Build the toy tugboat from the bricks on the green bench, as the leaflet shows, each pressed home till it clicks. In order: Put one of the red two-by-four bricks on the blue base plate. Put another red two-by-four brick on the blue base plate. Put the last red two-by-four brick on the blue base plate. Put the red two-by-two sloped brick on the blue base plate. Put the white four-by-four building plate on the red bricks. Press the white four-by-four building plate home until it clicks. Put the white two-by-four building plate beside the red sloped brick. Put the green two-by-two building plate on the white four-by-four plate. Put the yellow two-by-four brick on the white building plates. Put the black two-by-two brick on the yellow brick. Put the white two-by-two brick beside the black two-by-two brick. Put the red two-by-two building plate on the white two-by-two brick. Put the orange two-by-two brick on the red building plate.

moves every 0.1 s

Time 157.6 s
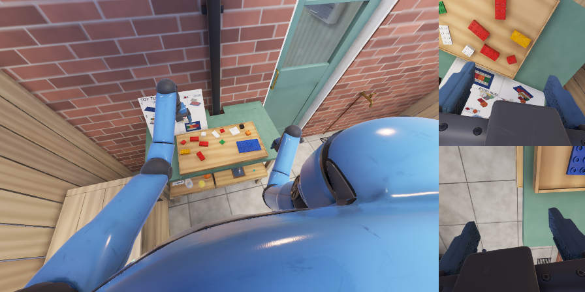C557 R587694362502600504464497593094e553647288 L448645378501600503411502454094e444613301

hold
B502499499
B506496497
B511493494
L501501502 B516489491
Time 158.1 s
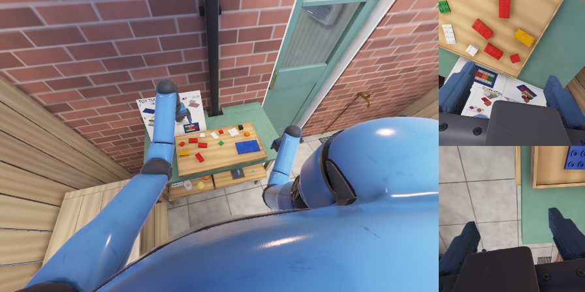C557 R587694363502600504464497593094e553647289 L448645379501600504411503454094e444613301

R501502503 B521486489
B525484487
B528482485
B531480483
B531479483
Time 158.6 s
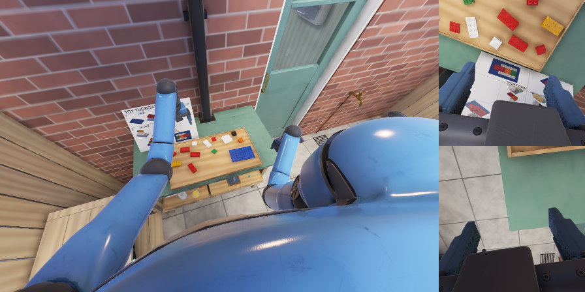C557 R587694362502600504464497593094e552647286 L448645378501600503411502454094e444613299

B531479483
B530480484
B528482485
B525484486
B521486488
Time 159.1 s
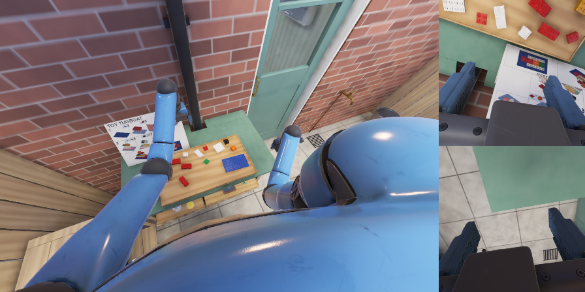C557 R587695362502600503464497593094e552647286 L448645378501600503411502454094e443613298

B517489491
B511493494
B506497497
hold
hold
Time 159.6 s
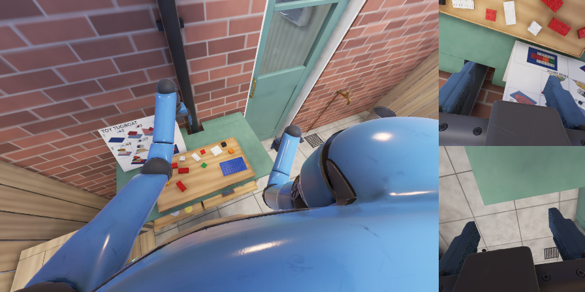C557 R587695362502600504464497593094e552647288 L448645378501600503411502454094e444613301

hold
hold
hold
R499501501500500500460 L500502500501499500486
R488501499501500501460 L499509493506496498500
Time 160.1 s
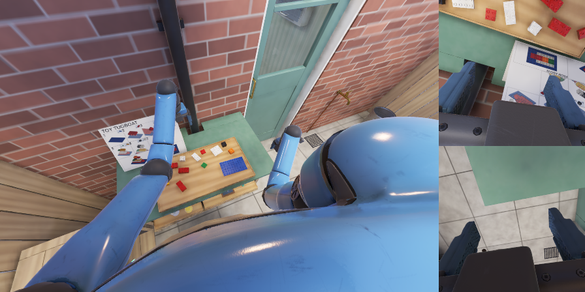C557 R586695362501600504465497593094e552647287 L448646378501600505412504452092e444614300

R475501497502500502460 L497517484512491495500
R462501494504501504460 L494525472511482492500
R452501493505501505472 L493531464506475488500
R447502493504501506500 L494535461499472486500
R447503495503502507500 L495536461494472486500
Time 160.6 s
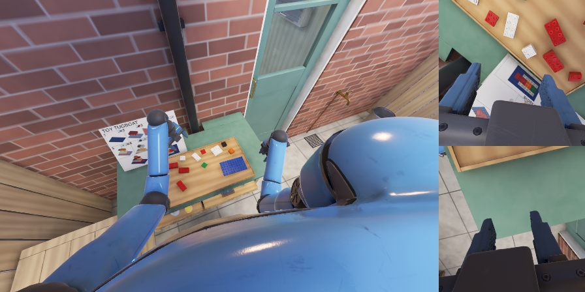C557 R563696360493599511467488594048e546650279 L445661362515597518441524423080e440634280

R447505496503502508500 L496536463492472487500
R447505496502501508500 L496535464491472487500
R447503495502502508500 L495533464493470486500
R447502493501502509500 L495532465495468485500
R446503492500502509500 L495532465497468486500
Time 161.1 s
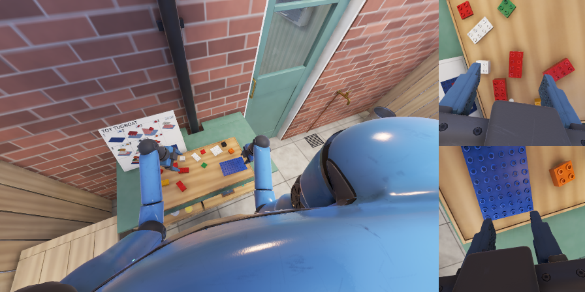C557 R533698357480597514473480594048e542650269 L442680341530593519500521402080e437646256

R446503493500502509500 L494531466497470487500
R446503494499502509500 L495530467497472486500
R446503494498502509500 L495530469497473486500
R447503495497502510500 L495529471496474487500
R447503494497503510500 L495527473496476488500
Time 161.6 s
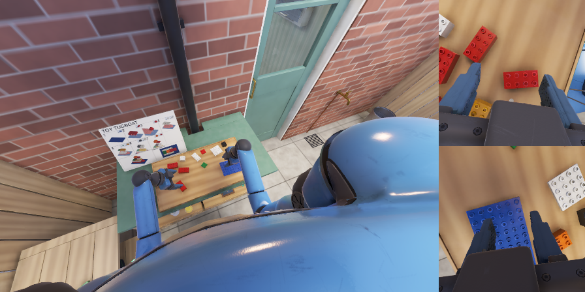C557 R504700354465593513480479596048e542651268 L439697324540586532553507415080e440650231

R446502494496503509500 L496521478498481490500
R446502493495502509500 L497514484498486493500
R446502493494502509500 L499507492499493496500
R447503494494503508500 L500502498
R447503494493503508500 L500501500500500500500
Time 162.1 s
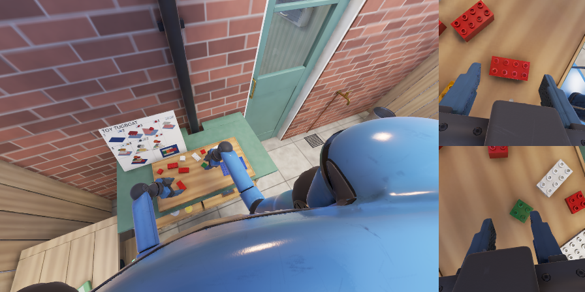C557 R474701350452587506488487598048e538650274 L438702319542583538567500426080e444650223

R447502493492502508500
R450502493492502507500
R455502494493502506500
R464501496494502505500
R476500497496502504500
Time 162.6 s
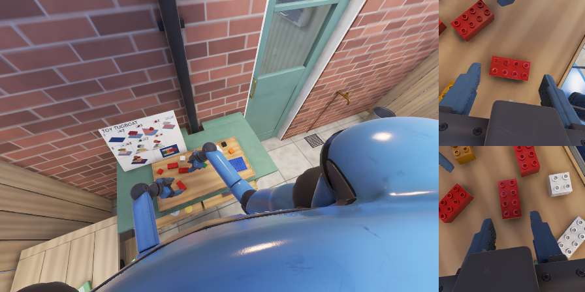C557 R451703347443582497492499600048e531648283 L438702319542583538567500426080e444650222

R487500499498501502500
R494499500499500501500
hold
hold
hold
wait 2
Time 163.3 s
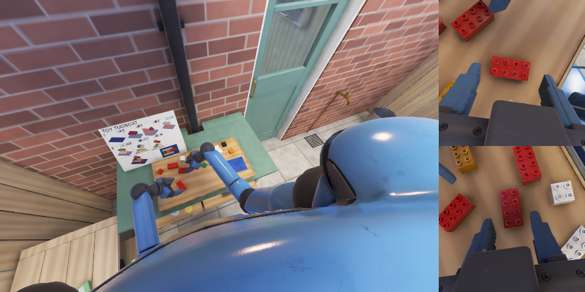C557 R448702347441581496493500600048e529648284 L438702319542583538567500426080e444650222

R491508498
R481515497500501500500
R479519498
R483518499
R490513499
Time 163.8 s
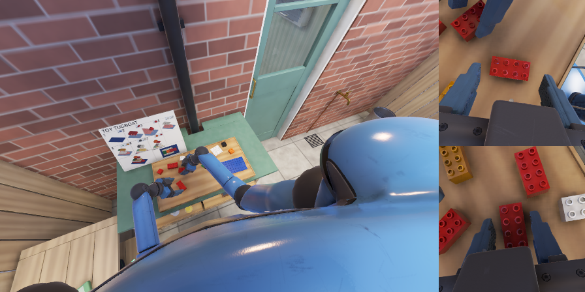C557 R440711346441581496494500600048e525646288 L438702319542583538567500426080e444650222

R496506500500500500460
R500502500500500500460
R501499500500500500460
R500499500500500500460
R500500500500500500468
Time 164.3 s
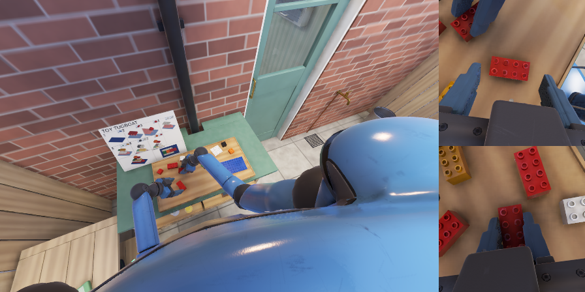C557 R439712346441581496494500600031e523646289 L438702319542583538567500426080e443650222

hold
R501498500
R505489500500501500500
R512480501500503500500
R528482504500512500500
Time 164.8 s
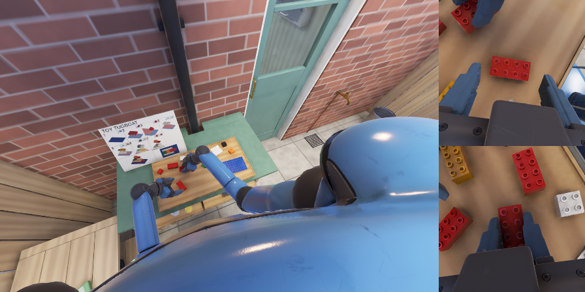C557 R443706347441581499498500600031e526647286 L438702318542583537567500426080e444650222

R544487506500523500500
R553493507500528500500
R555497507500529500500
R556499508500530500500
R556499508501530500500
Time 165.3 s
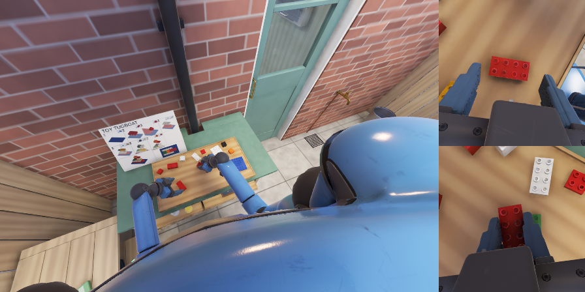C557 R472703350449581528549500587031e541651267 L438702319542583538567500426080e443650223

R557499508501530500500
R558500508500530500500
R558500507500529500500
R558500507500529499500
R554502506500528499500
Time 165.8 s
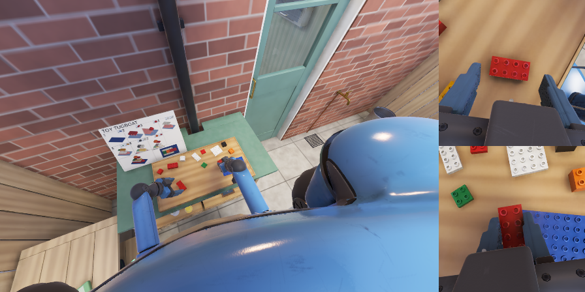C557 R503703354471581551587501549031e548649250 L438702319542583538567500426080e443650223

R548505505501525499500
R532510504501517499500
R516513502500508500500
R507510501500503500500
R503505501
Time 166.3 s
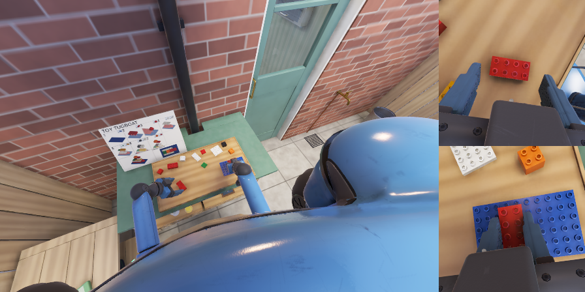C557 R516708355482581556595500530031e548648246 L438702319542583538567500426080e444650222

R501502500
hold
hold
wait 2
R500502499
R500503499
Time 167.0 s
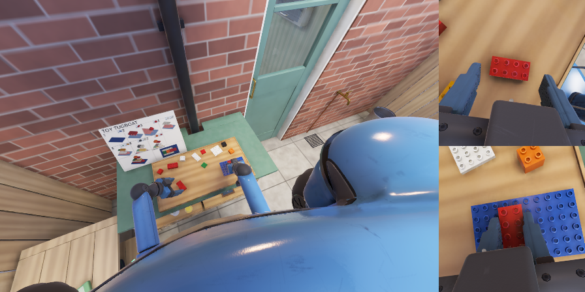C557 R516709355482581556595500530031e548648246 L438702319542583538567500426080e444650222

R500503499
R500503500
R500508500
R500513500499500499500
R501517499497500499500
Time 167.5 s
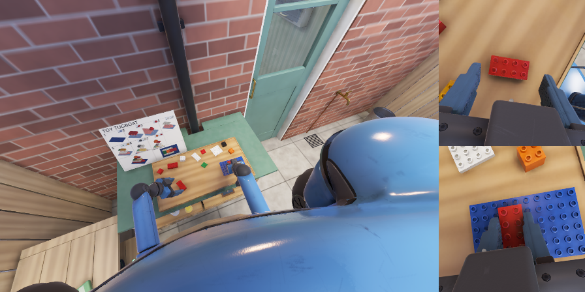C557 R516710356483580557595499530031e548648248 L438702319542583538567500426080e444650224

R501520499
R501519499
R501516499
R501506499498500499500
R501497499
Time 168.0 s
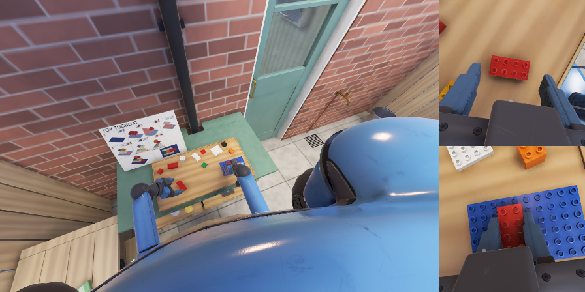C557 R516711355483581556595500530031e548648247 L438702319542583538567500426080e444650223

R500495499499500500500
hold
hold
hold
hold
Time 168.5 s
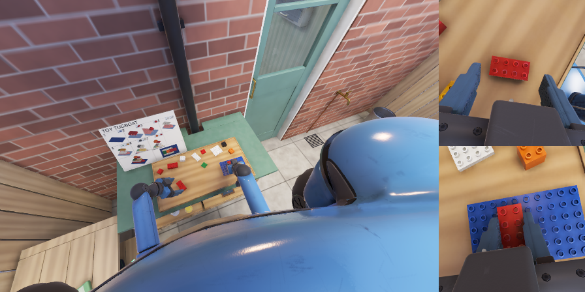C557 R516710355482581556595500530031e548648247 L438702319542583538567500426080e444650223

hold
R501503500
R501505500500500500511 L501501501
L504507504
R500501499 L507514507500499500500
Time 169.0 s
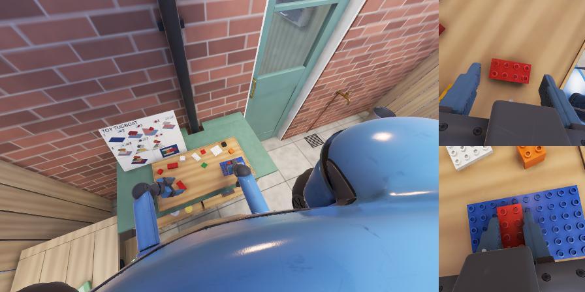C557 R516712355482581556595500530031e548648246 L439704320542583538567500426080e443650223

L508519508
L507520507500500500460
L505513505500500500460
L502506502500500500460
hold
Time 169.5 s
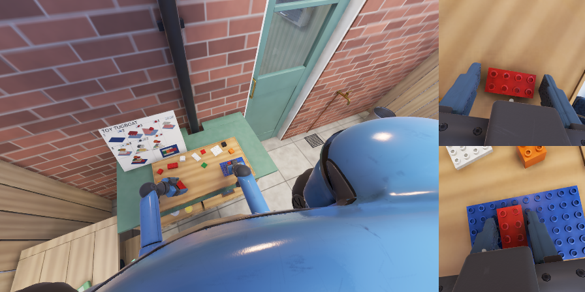C557 R516712354482581556595500530042e548648246 L442712322542583538567500426077e442651225

R500500500
L500500499500500500460
R500498500 L500500500500500500490
R501490500 L500500500500500500490
R505481501500499500508 L500500500500500500490
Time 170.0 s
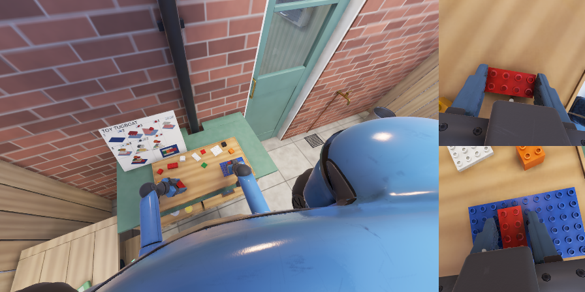C557 R516709354482581556595500530042e548648246 L442712322542583538567500426062e442651225

R516477503500494500500
R528478504499487499500 L501498500
R537482505495483497500 L504489501
R541486506493482496500 L510481504
R542488507498481499500 L525482512500504500500
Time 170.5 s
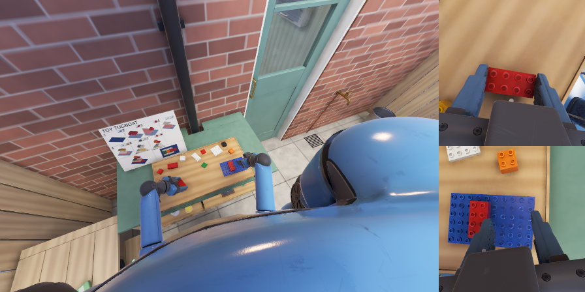C557 R534699357471585545584500555050e541649250 L445706324542583537567500426062e443651225

R542489508504481503500 L540487518500508500500
R539489507504483503500 L548492521500510500500
R535491506501485501500 L549496521500510500500
R527493504499488499500 L549498521500510499500
R520495503499491499500 L549498521500510499500
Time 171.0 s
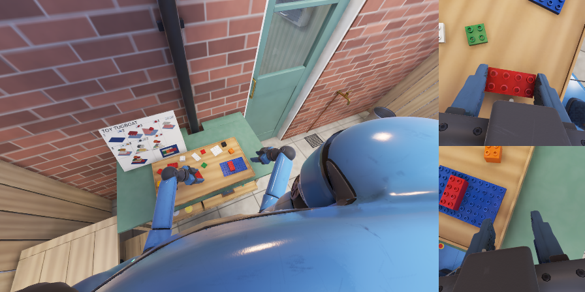C557 R552694359456582537565500576050e542651265 L471703335548583529552500415062e441650236

R510497501 L549498521500509500500
R503499500 L549498521500509500500
R500500500500500500500 L549498521500510499500
L548499521501510499500
L545502520501509500500
